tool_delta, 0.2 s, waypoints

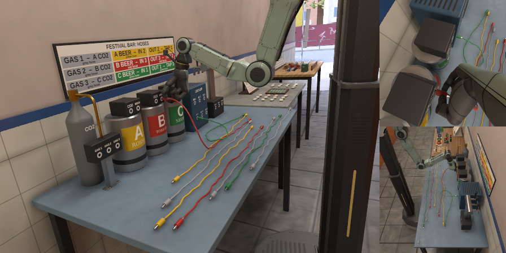R -135 251 1197, -65 66 -37, 37 71 60, 1, tips 23 42 128, 24 69 131, 8 54 76, -14 52 67. Base. Camera 1309, -3 31 95, 100 9 0

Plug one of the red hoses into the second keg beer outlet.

R507497503500500499499t504521488i505479486m500500499r500500500 B500500500
